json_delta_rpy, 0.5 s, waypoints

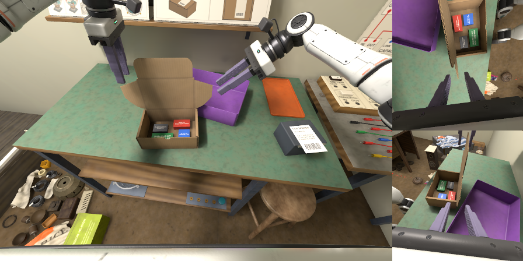R 608 -90 184, -1 73 -68, 100 1 0, 41. L 602 240 232, -1 9 -100, -100 -2 0, 39. Base. Head 0 52. Camera 145 0 515, 62 0 -78, 0 -100 0

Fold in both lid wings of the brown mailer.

{"right": {"position": {"x": 1.2, "y": 44.5, "z": -41.2}, "rotation": {"roll": 0.0, "pitch": 0.1, "yaw": 0.5}}, "left": {"position": {"x": -0.1, "y": 4.9, "z": -50.2}, "rotation": {"roll": 0.0, "pitch": 0.0, "yaw": 0.5}}, "base": {"forward": 0.2, "left": 0.1, "turn_left": 0.0}}
